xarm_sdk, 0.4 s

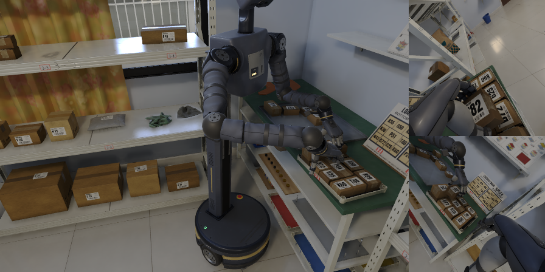R 559 -195 296, 3 13 -99, 23 96 14, 96, tips 15 -12 123, 21 106 124, 4 106 125, -13 107 122, -28 104 102. L 468 149 165, 0 1 -100, -89 45 0, 68, tips 16 -3 125, 21 -87 125, 4 -87 125, -12 -86 122, -27 -89 109. Base. Camera 807 -1077 940, -60 61 -52, 73 68 -4
right.set_servo_cartesian([559.0, -194.7, 295.5, 172.2, -0.1, 166.7])
right.set_gripper_position(850)
right.move_thumb(15.0, -12.1, 123.1)
right.move_index(21.1, 105.7, 124.2)
right.move_middle(4.0, 106.4, 125.3)
right.move_ring(-12.5, 106.7, 121.6)
right.move_little(-28.2, 104.4, 102.2)
left.set_servo_cartesian([468.3, 148.7, 164.9, 179.8, 0.3, -116.7])
left.set_gripper_position(605)
left.move_thumb(15.6, -3.2, 124.6)
left.move_index(21.1, -86.5, 125.5)
left.move_middle(4.2, -86.5, 125.4)
left.move_ring(-12.3, -85.9, 122.0)
left.move_little(-27.0, -88.7, 109.3)
base.move(0.0, 0.0, 0.0)

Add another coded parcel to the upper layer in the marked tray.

right.set_servo_cartesian([558.9, -194.5, 295.6, 172.1, -0.1, 166.7])
right.move_thumb(14.9, -12.0, 123.1)
right.move_index(21.1, 105.6, 124.3)
right.move_ring(-12.6, 106.7, 121.6)
right.move_little(-28.2, 104.3, 102.2)
left.set_servo_cartesian([468.1, 124.6, 160.2, 179.8, 0.3, -120.7])
left.set_gripper_position(476)
left.move_thumb(15.4, -18.9, 124.4)
left.move_index(20.8, -78.5, 125.3)
left.move_middle(4.6, -82.6, 124.5)
left.move_ring(-12.2, -83.9, 122.0)
left.move_little(-27.2, -90.1, 108.8)
